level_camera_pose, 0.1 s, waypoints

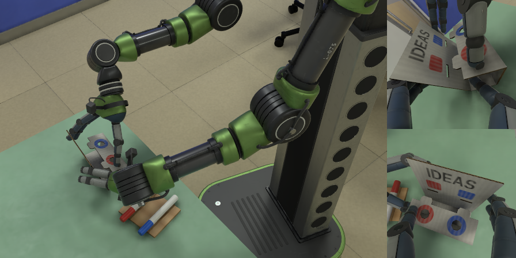R -252 970 832, -38 78 -49, -83 -6 55, 126, tips 0 -75 146, 12 74 147, -12 74 147. L -237 1003 759, -72 48 51, 67 68 30, 69, tips 0 42 145, 12 -44 147, -12 -44 146. Base. Camera 1047, 0 73 68, 100 0 0
R437742458462578451417494555126t500500500i500500500m500500500 L441751440428548551567568530069t500500500i500500500m500500500 B500500500

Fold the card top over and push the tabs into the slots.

R437743458461578452417493555126t500503501 L442752440429549550567568529091t500522498 B500501500
